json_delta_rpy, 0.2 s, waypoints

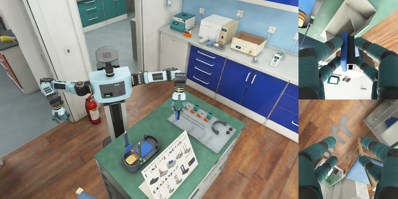R 253 -400 234, 0 0 -100, 26 97 0, 37, tips 19 -27 132, 19 27 131, -19 27 131, -19 -27 131. L 540 378 397, 38 -14 -91, 36 93 1, 16, tips 19 16 131, 19 -16 131, -19 -17 131, -19 17 131. Base. Camera 1357 -38 1314, -72 20 -67, 27 96 -1

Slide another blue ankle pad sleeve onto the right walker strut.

{"right": {"position": {"x": 0.1, "y": 0.0, "z": -0.1}, "rotation": {"roll": 0.1, "pitch": 0.0, "yaw": 0.0}, "index": {"index_x": 0.0, "index_y": 0.1, "index_z": -0.1}, "middle": {"middle_x": 0.0, "middle_y": 0.1, "middle_z": -0.1}, "ring": {"ring_x": 0.0, "ring_y": -0.1, "ring_z": -0.1}}, "left": {"position": {"x": 21.2, "y": -72.3, "z": -4.7}, "rotation": {"roll": -0.5, "pitch": 0.1, "yaw": -10.0}, "thumb": {"thumb_x": 0.0, "thumb_y": 0.0, "thumb_z": -0.1}, "index": {"index_x": 0.0, "index_y": -0.3, "index_z": 0.1}, "middle": {"middle_x": 0.0, "middle_y": 21.0, "middle_z": -9.0}, "ring": {"ring_x": 0.0, "ring_y": -20.9, "ring_z": -9.0}}}
